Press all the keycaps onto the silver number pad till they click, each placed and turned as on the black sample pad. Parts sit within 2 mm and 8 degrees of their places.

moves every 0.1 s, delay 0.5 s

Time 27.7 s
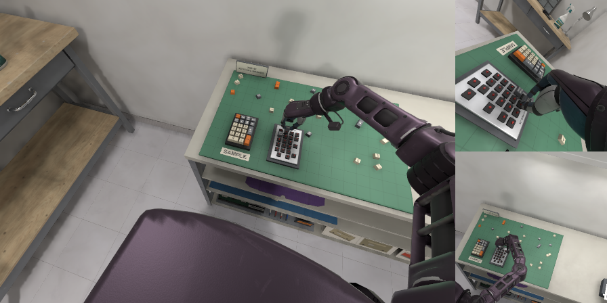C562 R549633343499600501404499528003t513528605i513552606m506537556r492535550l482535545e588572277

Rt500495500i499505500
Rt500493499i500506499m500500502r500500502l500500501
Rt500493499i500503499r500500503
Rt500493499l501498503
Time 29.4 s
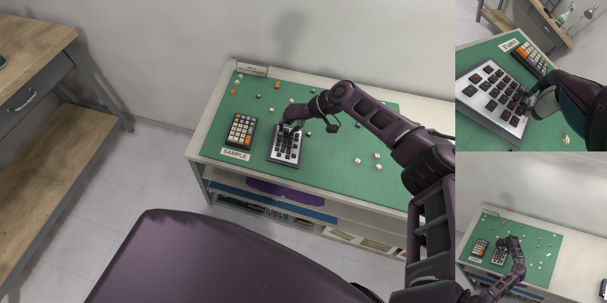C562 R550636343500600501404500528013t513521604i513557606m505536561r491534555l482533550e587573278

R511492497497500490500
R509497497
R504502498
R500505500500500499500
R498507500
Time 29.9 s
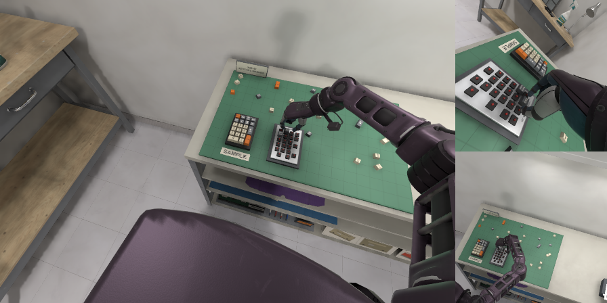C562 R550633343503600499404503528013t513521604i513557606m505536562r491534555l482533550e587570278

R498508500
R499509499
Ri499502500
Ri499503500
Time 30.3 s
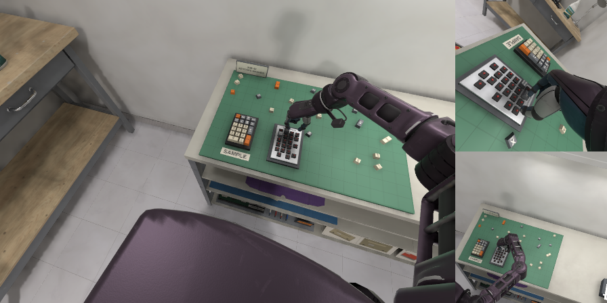C562 R554633342511599497405511528013t513521604i513557606m505536562r491534555l482533550e588567279

Ri499504500
Ri499505501
Ri499506501
R500502500i499506502
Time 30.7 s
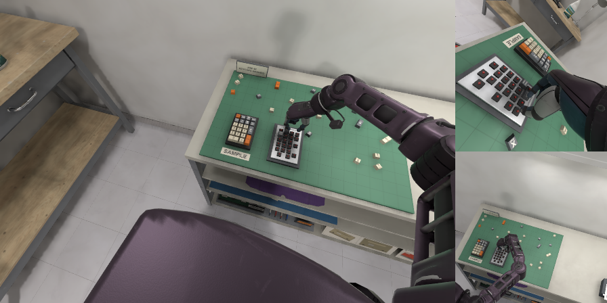C562 R554634343511599497405511528011t513521604i513554605m505536562r491534555l482533550e588568279

R500495500i499507502
R505492498500503500500
R514493495501509502500
R530496490502519504500i500498500
R546499484502529505500i500497499e534495462
R557500481502536504500
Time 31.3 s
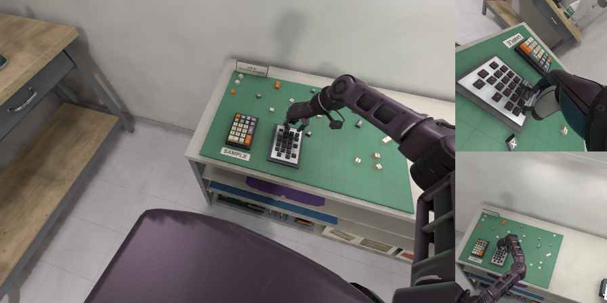C562 R554634343511599497405511528011t513521604i513554604m505536562r491534555l482533550e588568279

R561502479503539504500
R561502480504539503500i500499500
R560503480503539502500
R560503480502539501500e517487464
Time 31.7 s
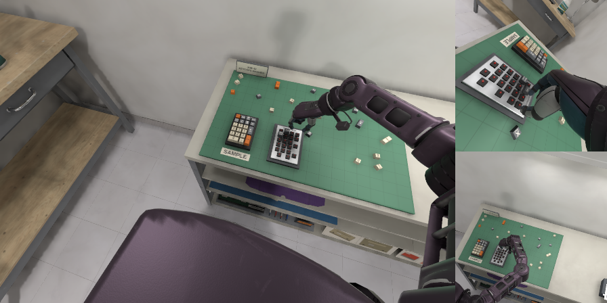C562 R559632341508600497408509539014t513522604i512560606m505536562r491534555l482533550e593567274

R559504480501538501500
R559503481501538500500
R560503481500539500500
R554502483500535499500
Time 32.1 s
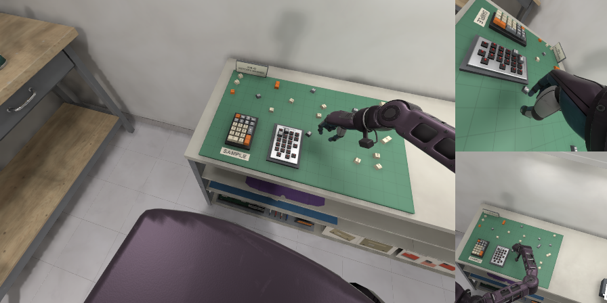C562 R582632334501600498438502578013t513521604i512557605m505536562r491534555l482533550e605565256

R541502486500527499500
R525501491500517499500
hold
hold
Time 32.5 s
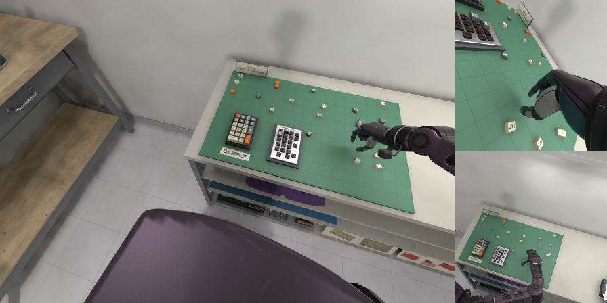C562 R605634327499600500484500599013t513521604i512557605m505536562r491534555l482533550e611561245

hold
R499499500500500500500
R499499500
hold
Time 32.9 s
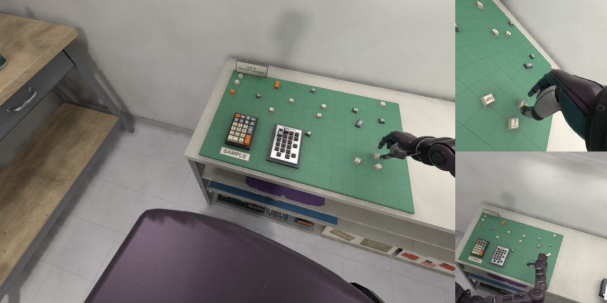C562 R622635321500600500521500598013t512521604i512557605m505536562r491534555l482533550e612560239

hold
R499510502
R499519503e496507510
R499520502
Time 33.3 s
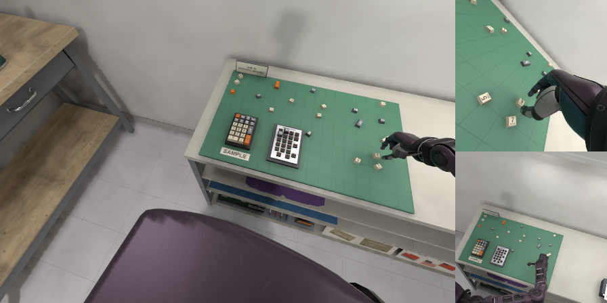C562 R623635321500600500523500597013t512521604i512557605m505536562r491534555l482533550e612560239

R499512501t500504500i500495500
R499506500
Rt500504500i500495500
Rt500503500i501495500
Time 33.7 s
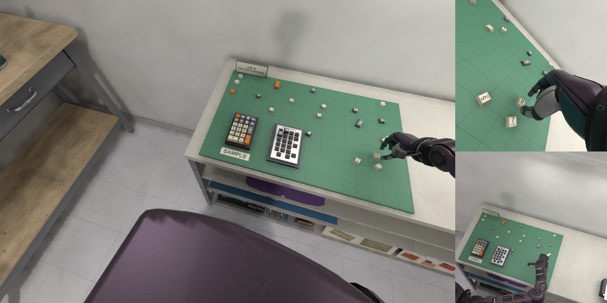C562 R623637322500600500523500597013t512521604i512557605m505536562r491534555l482533550e612561240

Rt500503500i501495500
Rt500499500i500499500
Rt500504499i500495498m500500499
Rt501505499i501494498m500500497r500500498l500500498
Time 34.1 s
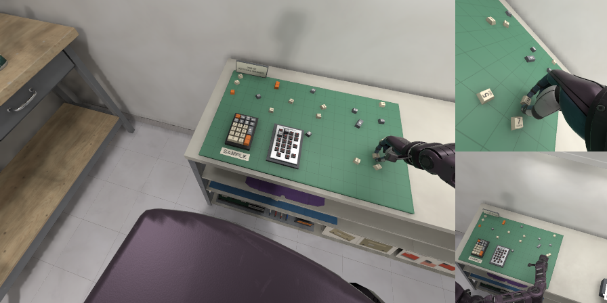C562 R623642322500600500523500597008t513525604i513553605m505536562r491534555l482533550e611563243

Rt501507498i501494498
Rm500500497r500500497
R498495499m500500497l501500498
R498486499r500500498
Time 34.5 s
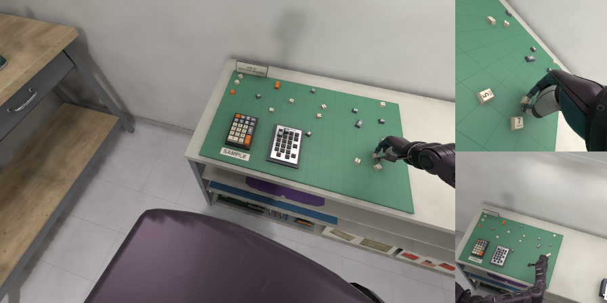C562 R623642322500600500523500597006t512525604i513551606m505536562r491534555l482533550e611564243

R493482501m500500498r500501498l501501498
R484486502
R467493505499500500500
R451495507499501500500
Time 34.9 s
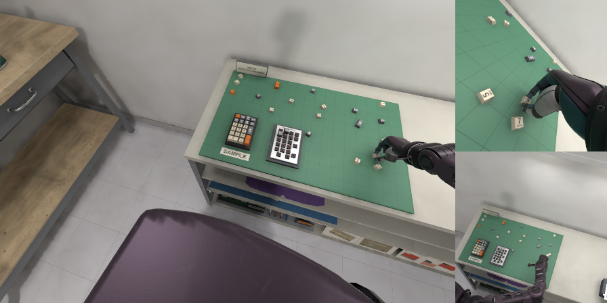C562 R623642322500600500523500597005t513526604i513550605m505537559r491534553l482533548e611564243

R439494510500502500500
R435492510e496505512
R435493510500502500500
R435493511500502500500
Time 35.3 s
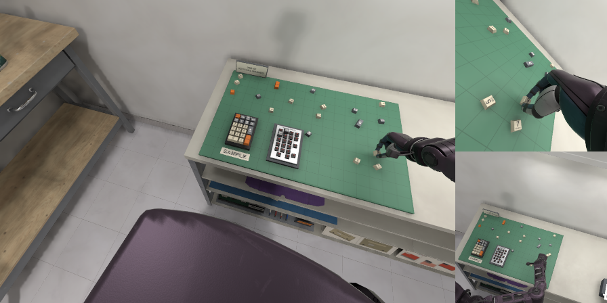C562 R621637323500600500523500597005t513526604i513550605m505537557r492534551l483534546e611561241

R435494511500503500500
R435493510e485509532
R436495509500502500500e482509534
R436496510500502500500e478509537
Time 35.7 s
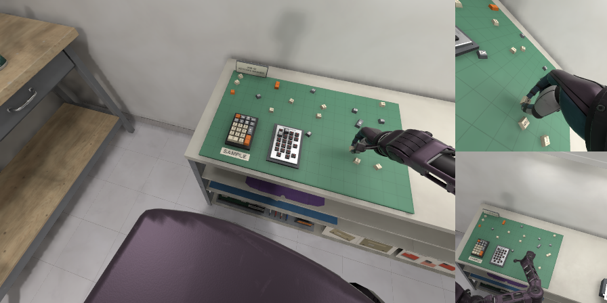C562 R601635325500600500525500597005t513526604i513550605m505537557r492535550l483534546e611563243

R443500509
R455502507500501500500
R472502504
R487501501
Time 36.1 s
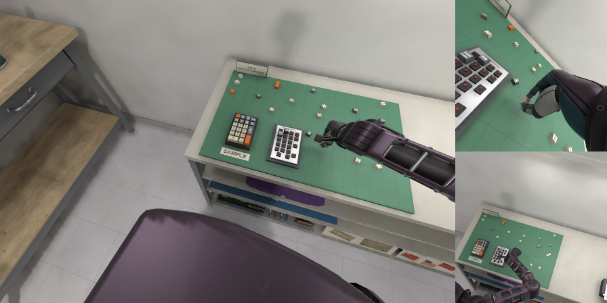C562 R576633329500600500528500596005t513526604i513550605m505537557r492535550l483534546e606567254

R496500500
hold
hold
hold
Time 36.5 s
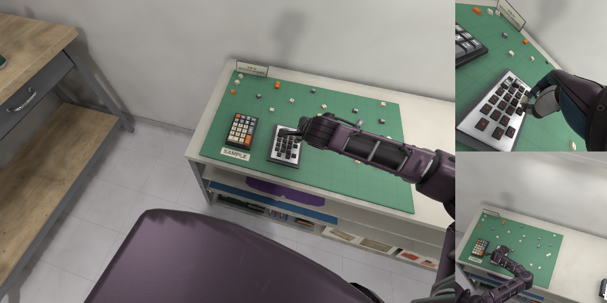C562 R553632333500600500530500595005t513526604i513550605m505537557r492535550l483534546e598571266

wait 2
R499503499500501500500
R498507499
R498508499
R498506500t501504499i501496499m500500499r500500499
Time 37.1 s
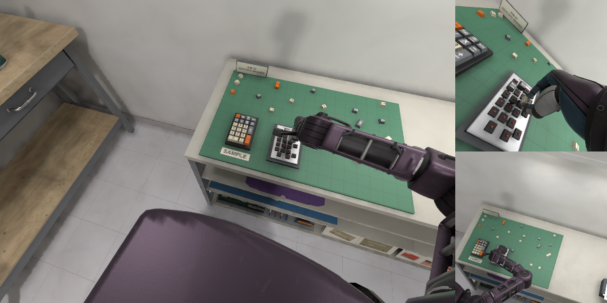C562 R552633333500600500531500595005t513526604i513550605m505537557r492535550l483534546e596572268

R499504500t500501500i500499500m500500499
Rt500499500i500501500m500500501r500500501
Rt500497500i500503500m500500501r500500501
Rt500496500i500504500
Rt500497500
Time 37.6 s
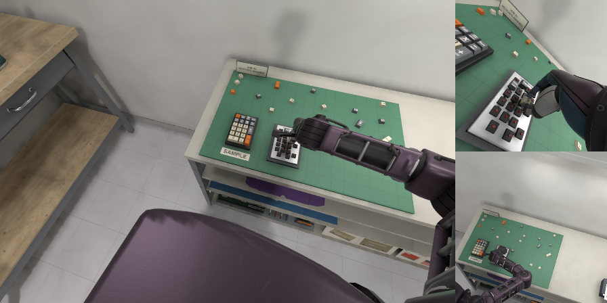C562 R551635333500600500531500595005t513526604i513550605m505537557r492535550l483534546e595574268

Rt500499500i499503500m500500502r500500501l500500501
Ri499502500m500499503r500499502l500500502
Rr500500502
Ri500502500m500500502
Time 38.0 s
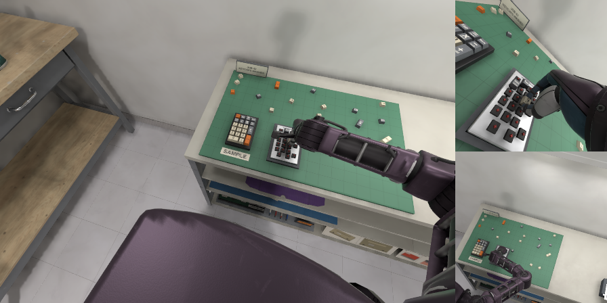C562 R551636333500600500531500595006t513525604i513551606m505537557r492535551l483534545e595574268

R499500500r500500501l500500501
Ri500502500
R499497499499500501500l500499501
R498491497497500501500
R497488494494500502500r500500501
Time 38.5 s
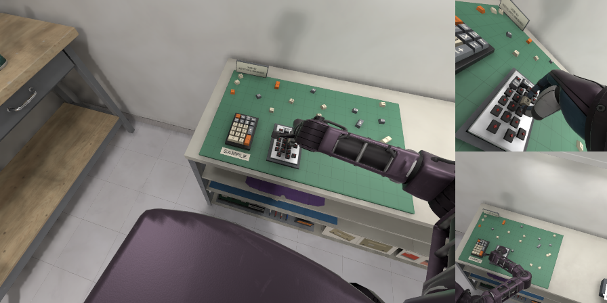C562 R551636333500600500531500595011t513522604i513555605m505536560r492534553l482534547e595574268

R496491489491500503500m500500501l500500501
R497496488491500503500r500500501
R498500493m500500502r500500501
R499504498l500500501
R498507500
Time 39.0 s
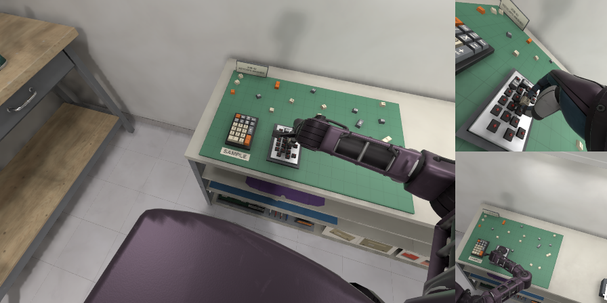C562 R551635332499600499531502595012t513522604i513557605m505536560r492534553l482533548e595573268

R498508499i500499500e499501501
R498509499
R499509499
hold
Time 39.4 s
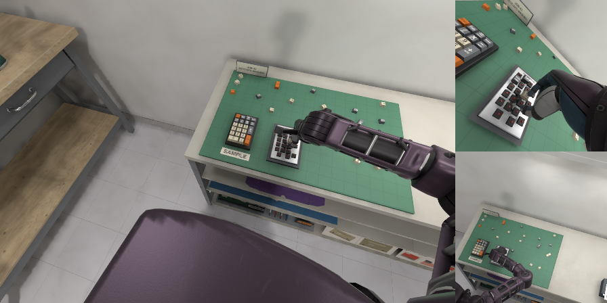C562 R551632329496599489531512594012t513522604i513557605m505536562r492534555l482533549e596571268

Ri500502501
hold
Ri500503501
R498507497
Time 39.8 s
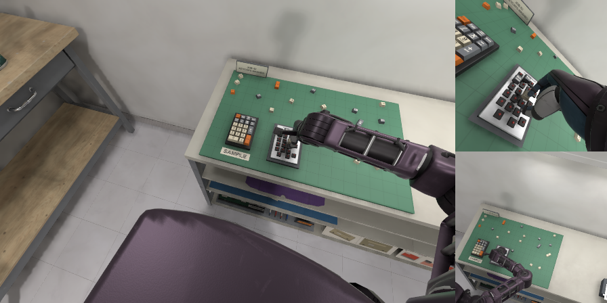C562 R551634329496599490531511594011t513522604i513556605m505536562r492534555l482533550e596571269

R498500497i499504501
R500494498
R506493506501499499500
R515494515504498498500i500500501
R527498527506497498500i500499500
R537499538507496498500e503493499
R544499545506495498500i500498499
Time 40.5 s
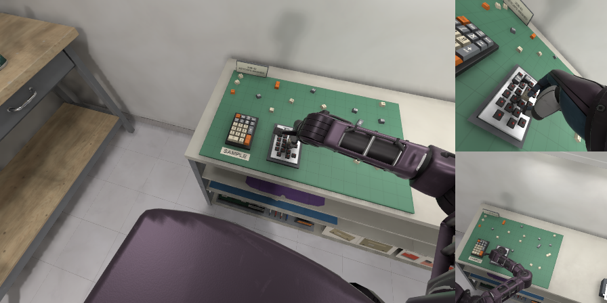C562 R551634329496599490531511594011t513522604i513556605m505536562r492534555l482533550e596571269

R544499546505495499500
R545503546503495499500
R543507545502495499500
R535507537502496499500
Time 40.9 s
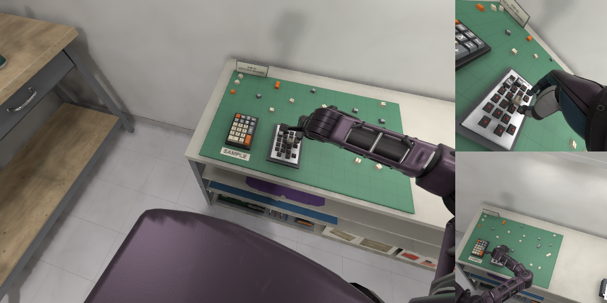C562 R556632334498600493529507595012t513522604i512558606m505536563r492534555l482533550e597570268

R524505526502497500500
R512502513e490501511
hold
hold
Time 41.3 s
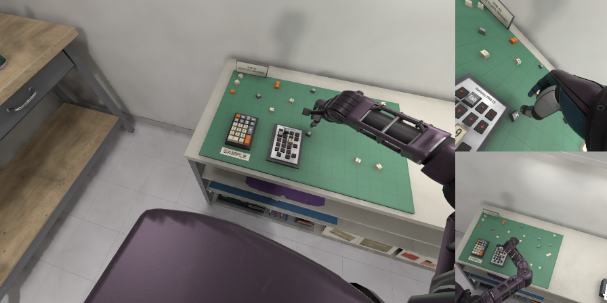C562 R571632349499600499524502597011t513522604i512556605m505536563r492534555l482533550e595568271

R499499500
hold
hold
hold
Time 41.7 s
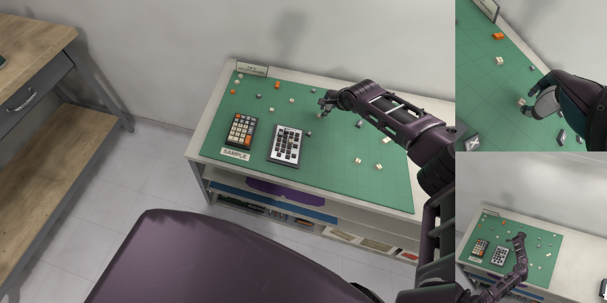C562 R584635363499600500518500598011t513522604i512556605m505536563r492534555l482533550e589569277

R498510501499499500500
R499520502
R499521502
R499513501t500504500i501495500
R499505500
R499502499
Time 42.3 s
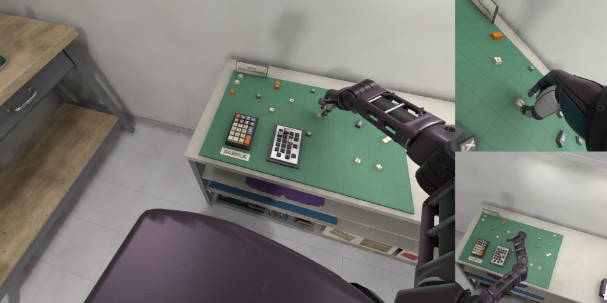C562 R584635363500600500519500598011t513522604i512556605m505536563r492534555l482533550e589569277

Rt500503500i500495500
Rt500503500i499500500
Rt500502499i500497499m500500499
Rt500504499i501494498m500500497r500500498l501500498
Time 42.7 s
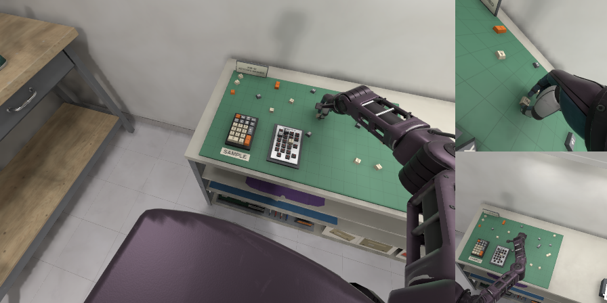C562 R584642364499600499518501598010t513523604i513556605m505536563r492534555l482533550e585573279

hold
Rt500506499m500500497r500500497
Rm500500497l500500498
R499495499r500500498l500500498
R499486499m500500497r500500498l500500498
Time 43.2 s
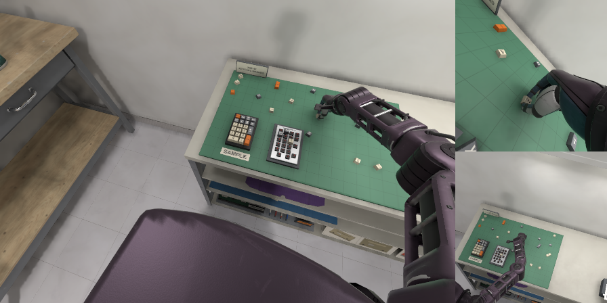C562 R584642364499600500518501598005t513526604i513552605m505537562r492534555l482533550e585573279

R496481497500496499500
R490485491500491499500
R481490483500482500500
R472491473500473500500e522490481
R466489468500466501500r500501499l500501499
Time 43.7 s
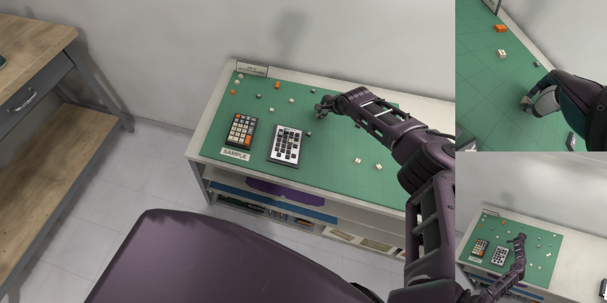C562 R584641364499600500518501598005t512527604i513551605m506537558r492534552l482533547e585573279

R463488465500463500500
R462490465500463501500
R462494465500462500500
R462498465499462501500
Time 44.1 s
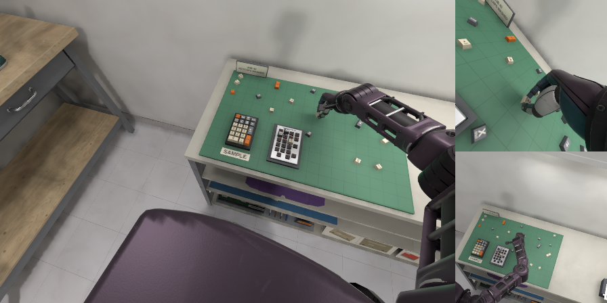C562 R580636360500600500502500600005t512527604i513551605m506537556r492534551l482533546e590570275

R462500465499463501500
R462500465499463501500
R462500465500463500500e499505500
R466500469500466500500e497503503
